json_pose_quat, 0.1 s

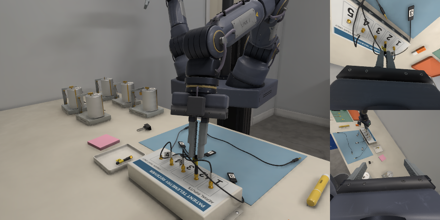R 388 -205 471, 68 43 -59, 71 -58 40, 110. L 712 310 105, 29 10 -95, -34 94 0, 7. Camera 1085 553 346, -72 -62 -32, -65 76 -4
{"right": {"position": [0.388, -0.205, 0.471], "rotation": [0.012, -0.765, -0.460, -0.451], "gripper": 0.110}, "left": {"position": [0.712, 0.310, 0.105], "rotation": [0.153, -0.168, 0.973, 0.027], "gripper": 0.007}}

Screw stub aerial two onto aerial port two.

{"right": {"position": [0.388, -0.204, 0.471], "rotation": [0.011, -0.764, -0.460, -0.452]}, "left": {"position": [0.712, 0.310, 0.104], "rotation": [0.155, 0.081, 0.985, -0.012], "gripper": 0.006}}
